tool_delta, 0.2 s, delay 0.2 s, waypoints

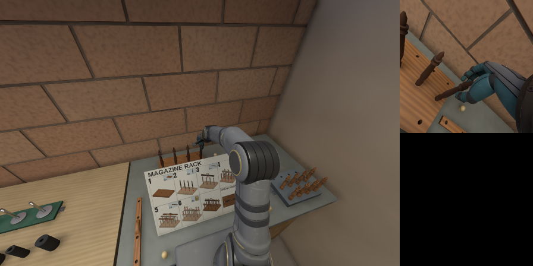R 6 546 582, -2 100 5, -28 -5 96, 27, tips 12 19 104, 21 59 105, 5 59 105. Base. Camera 720, 0 61 79, 100 0 0

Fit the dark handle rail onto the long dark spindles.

R500502462500500500508t500495500i499506500m500506500
